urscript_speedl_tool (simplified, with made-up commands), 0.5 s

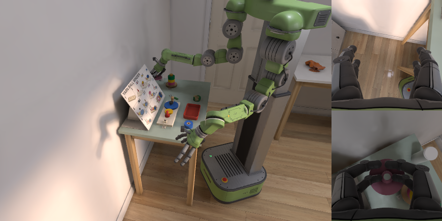R -112 794 1545, -42 84 34, 64 0 77, 5, tips 19 -17 127, 18 4 125, -18 18 131, -18 -18 130. L 48 778 704, -60 80 5, 8 0 100, 126, tips 18 74 147, 18 -74 147, -18 -74 147, -18 74 147. Base. Camera 902, -2 60 80, 100 3 0

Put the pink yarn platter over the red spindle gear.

right: speedl(in_tool([-0.065, -0.131, -0.190, 0.13, -0.49, -0.33]), a=5)
right: rq_move(244)
right: set_thumb([0.000, 0.000, 0.000])
right: set_index([0.000, 0.000, 0.000])
right: set_middle([0.000, 0.000, 0.000])
right: set_ring([0.000, 0.000, 0.000])
left: speedl(in_tool([0.000, 0.000, -0.001, 0.00, 0.00, 0.00]), a=5)
left: rq_move(0)
left: set_thumb([0.000, 0.000, 0.000])
left: set_index([0.000, 0.000, 0.000])
left: set_middle([0.000, 0.000, 0.000])
left: set_ring([0.000, 0.000, 0.000])
set_base([0.000, 0.000, 0.000])
